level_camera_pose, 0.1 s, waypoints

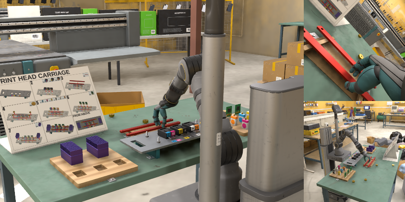R 32 538 1600, 0 100 0, -57 0 82, 23, tips 13 21 104, 20 57 105, 5 57 105. Base. Camera 1390, 0 26 97, 100 1 0
R508634650500600500443500582023t500500500i500500500m500500500 B500500500

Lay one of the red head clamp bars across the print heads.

R508637650500600500443500582016t500503500i500495500m500495500
